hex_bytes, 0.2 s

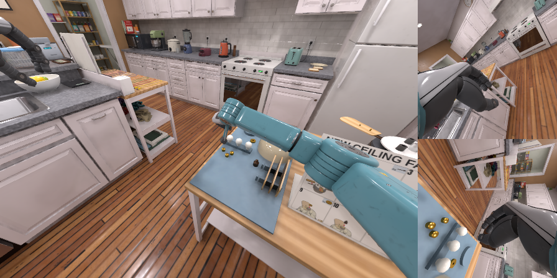R 85 366 539, 49 76 44, -68 2 73, 14, tips 16 33 124, 21 61 125, 4 61 125. L -387 81 334, -1 94 34, 5 34 -94, 33, tips 15 -23 124, 21 -71 125, 4 -71 125. Base. Head 0 39. Camera 544, 0 63 78, 100 0 0

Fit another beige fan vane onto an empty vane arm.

800800800800800800DB5800800800800800800800800800800800800800800800A91800800800800800800800800800669550875800800
